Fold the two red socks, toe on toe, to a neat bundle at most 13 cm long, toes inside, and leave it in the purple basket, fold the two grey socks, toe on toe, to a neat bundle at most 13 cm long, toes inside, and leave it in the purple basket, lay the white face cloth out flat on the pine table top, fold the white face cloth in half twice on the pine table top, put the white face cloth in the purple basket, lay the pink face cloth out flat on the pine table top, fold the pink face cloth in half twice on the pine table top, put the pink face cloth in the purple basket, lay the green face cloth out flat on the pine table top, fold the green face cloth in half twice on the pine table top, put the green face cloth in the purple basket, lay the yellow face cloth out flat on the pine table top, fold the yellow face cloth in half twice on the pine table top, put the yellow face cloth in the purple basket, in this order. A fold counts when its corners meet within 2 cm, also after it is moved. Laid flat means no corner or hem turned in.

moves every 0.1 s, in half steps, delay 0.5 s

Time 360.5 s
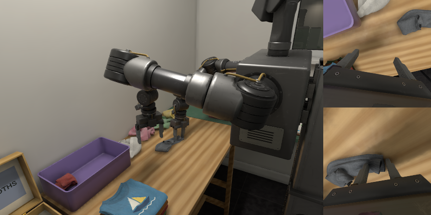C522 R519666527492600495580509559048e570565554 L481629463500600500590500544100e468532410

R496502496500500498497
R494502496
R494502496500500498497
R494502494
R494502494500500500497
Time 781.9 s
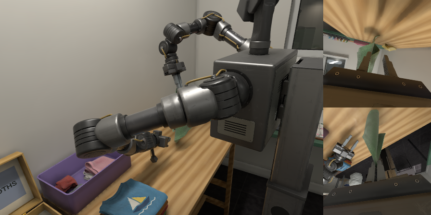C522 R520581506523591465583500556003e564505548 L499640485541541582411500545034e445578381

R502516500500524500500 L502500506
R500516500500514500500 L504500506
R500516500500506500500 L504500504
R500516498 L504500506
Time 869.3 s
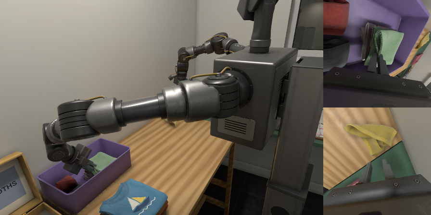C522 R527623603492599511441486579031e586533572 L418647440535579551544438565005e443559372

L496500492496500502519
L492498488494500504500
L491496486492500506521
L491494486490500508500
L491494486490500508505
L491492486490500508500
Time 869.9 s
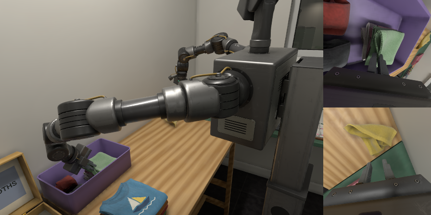C522 R527623603492599511441486579031e586533572 L418647440534580550544439566005e443559372

L492490490488494506503
L496486494484486503500
L498482498482480501503
L500478498480478499500
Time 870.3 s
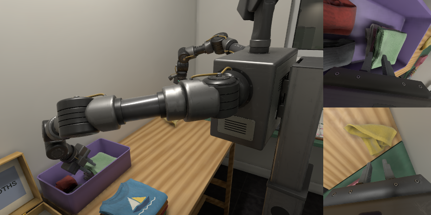C522 R527623603492599511441486579031e586533572 L416647437531583546546444569026e442557372

L500476498480478499500
L500474500480478501500e500468512
L500476502480474499503
L502476504484468497500
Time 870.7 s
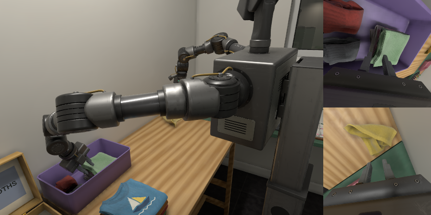C522 R527623603492599511441486579031e586533572 L415645435526588540545452575031e442553372

L504478504486464495500
L506476504488464494500
L506476506488464494500
L506476510490464496500
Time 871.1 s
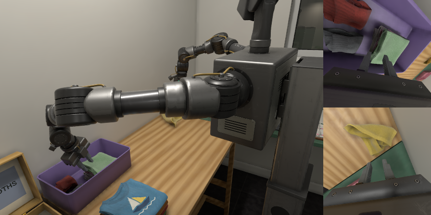C522 R527623603492599511441486579031e586533572 L415641435521593531533463587034e442549373

L506476510488464496503
L506476508488464496500
L508478506488464494500
L508482506490464496500
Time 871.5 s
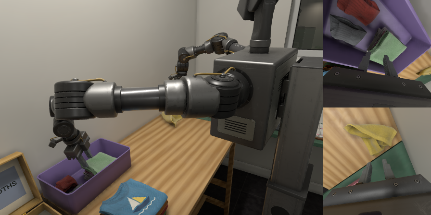C522 R527623603492599511441486579031e586533572 L415636435517595526511472595037e442546374

L506484506488464496500
L504486504488464496500
L502488504490470496500
hold
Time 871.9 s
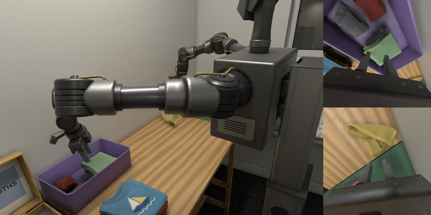C522 R527623603492599511441486579031e586533572 L416631437514597522486480597040e442544375

hold
hold
R500502500492514504500
R500506502484528507500
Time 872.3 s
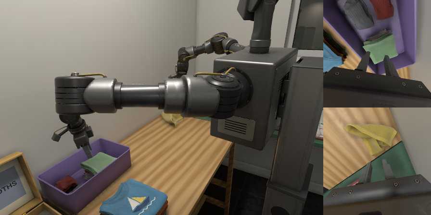C522 R527623603492599511441486579031e586533572 L417628438512598518462488592040e442542377

R502508506480536509500
R502510508480538509500
R502510508480538509500
R502510510480536507497
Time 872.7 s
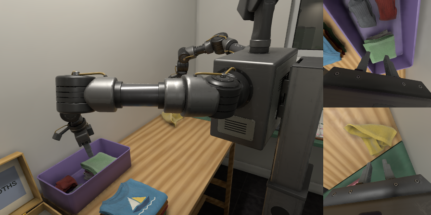C522 R527623603492599511441486579031e586533572 L417627438512598517455490589040e442542378

R500510512480536509497
R500512512480536509500
R501514514480538509500
R501514514480536509500
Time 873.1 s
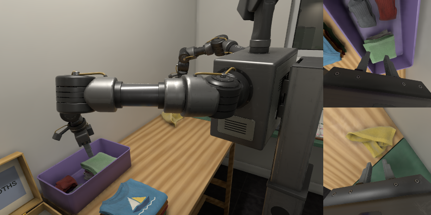C522 R527625604488599502460494591031e587537573 L417627438512598517455490589040e442542378

R499514514482536509500
R499512514482536509500
R499514514480536509500
R499514516480536509497
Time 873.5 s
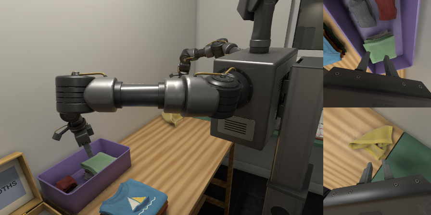C522 R527627606481598492484505599028e587542574 L417627438512598517455490589040e442542378

R497516516480536509497
R497514514480536509500
R497514514480536509500
R497514514482536507500
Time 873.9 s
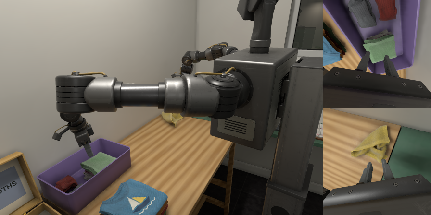C522 R527630609472595484508518598028e588548575 L417627438512598517455490589040e442542378

R496514512482538507500
R494514510480538509500
R492516508480536509500
R490520508482534509500
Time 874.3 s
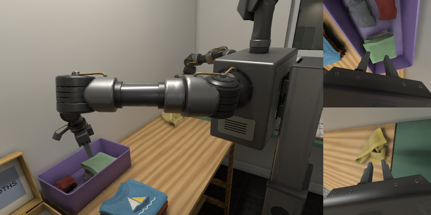C522 R527632612462590479530533589025e588554575 L417627438512598517455490589040e442542378

R488522508482534509500
R488522508482536509500
R486524507482534509500
R486524507482534509500
